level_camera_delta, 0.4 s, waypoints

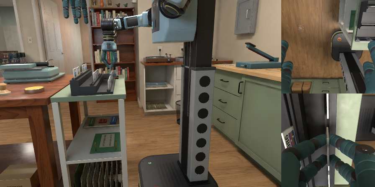R -176 92 1060, -1 100 0, 100 1 10, 0, tips 18 -7 130, 19 6 131, -19 6 131, -19 -7 131. L -215 -108 675, 0 100 0, -10 0 99, 112, tips 19 66 131, 19 -66 131, -19 -66 131, -19 66 131. Base. Camera 1005, -1 24 97, 100 2 0

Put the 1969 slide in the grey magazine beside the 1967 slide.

R484474583500500500500t500522486i500465474m500467474r500532475 L500500500 B500500500
